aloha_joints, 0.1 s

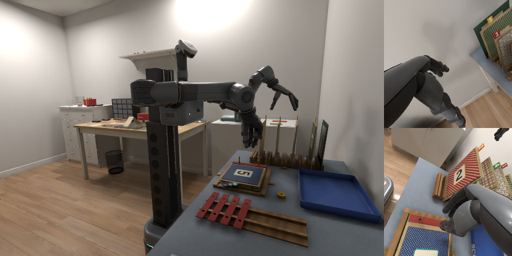R joints 43 88 -40 122 107 -63 -30, 494 -241 119, -3 -13 -99, 32 94 -13, 16, tips 17 31 124, 25 64 125, 6 63 125, -13 40 66. L joints 52 50 -30 117 47 -99 54, 598 154 233, 0 0 -100, -100 0 0, 96, tips 17 13 122, 29 -106 123, 6 -107 125, -18 -107 121. Torso joints 576. Base. Camera 655 -1052 348, -46 87 -19, 89 46 -3
[0.907, 0.865, -0.531, 2.034, 0.823, -1.730, 0.942, 1.00, 0.017, 0.013, 0.122, 0.029, -0.106, 0.123, 0.006, -0.107, 0.125, -0.018, -0.107, 0.121, 0.758, 1.543, -0.693, 2.130, 1.868, -1.099, -0.526, 0.16, 0.017, 0.031, 0.124, 0.025, 0.064, 0.125, 0.006, 0.063, 0.125, -0.013, 0.040, 0.066, 0.576, 0.000, 0.000, 0.000]

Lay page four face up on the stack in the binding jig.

[0.906, 0.865, -0.531, 2.035, 0.823, -1.730, 0.942, 1.00, 0.017, 0.013, 0.122, 0.029, -0.106, 0.123, 0.006, -0.107, 0.125, -0.018, -0.107, 0.121, 0.758, 1.618, -0.662, 2.185, 1.853, -1.040, -0.338, 0.17, 0.017, 0.031, 0.124, 0.025, 0.064, 0.125, 0.006, 0.063, 0.125, -0.013, 0.040, 0.066, 0.576, 0.000, 0.000, 0.000]
